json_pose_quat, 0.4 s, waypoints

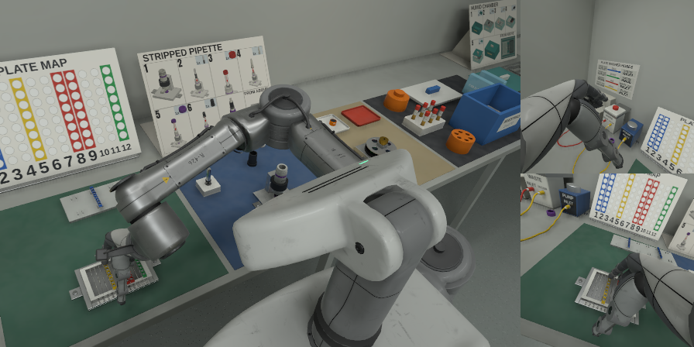R 459 171 50, -8 32 -94, 100 -3 -10, 65, tips 10 -4 134, 17 106 136, 7 47 80, -11 43 71. L 476 394 390, 77 -13 -62, -40 -86 -31, 104, tips 9 10 133, 25 -112 135, 6 -113 135, -11 -113 131. Base. Camera -60 221 765, 61 -45 -65, -51 -85 11
{"right": {"position": [0.459, 0.171, 0.050], "rotation": [0.148, -0.711, -0.682, -0.084], "gripper": 0.065, "thumb": [0.010, -0.004, 0.134], "index": [0.017, 0.106, 0.136], "middle": [0.007, 0.047, 0.080], "ring": [-0.011, 0.043, 0.071]}, "left": {"position": [0.476, 0.394, 0.390], "rotation": [0.051, -0.862, 0.259, -0.433], "gripper": 0.104, "thumb": [0.009, 0.010, 0.133], "index": [0.025, -0.112, 0.135], "middle": [0.006, -0.113, 0.135], "ring": [-0.011, -0.113, 0.131]}, "base": [0.000, 0.000, 0.000]}

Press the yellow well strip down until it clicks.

{"right": {"position": [0.438, 0.172, 0.046], "rotation": [0.152, -0.712, -0.683, -0.057], "ring": [-0.011, 0.043, 0.072]}}
